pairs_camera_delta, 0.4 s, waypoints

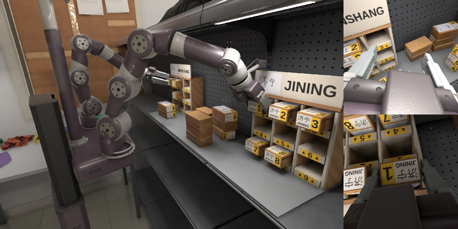R 315 -28 709, 64 59 49, -43 -26 87, 77. L -29 -205 1144, 97 24 8, -6 53 -84, 91. Base. Camera 423, -6 -95 -31

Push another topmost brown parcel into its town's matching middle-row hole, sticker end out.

R: position x=-35 y=+6 z=-14 | L: position x=+0 y=+0 z=+0 rotation rx=+0.0 ry=+0.0 rz=-0.1 | base forward=+0 left=+0 turn_left=+0.0
